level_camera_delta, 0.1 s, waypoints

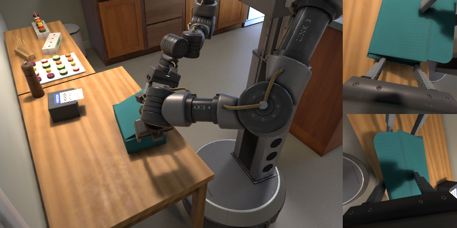R -72 607 783, -35 86 -38, -82 -48 -31, 74. L -80 637 639, -17 88 45, 94 0 35, 76. Base. Camera 707, -1 65 76, 100 2 0

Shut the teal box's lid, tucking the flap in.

R472500489499500505500 L500515502498500500501 B500500500
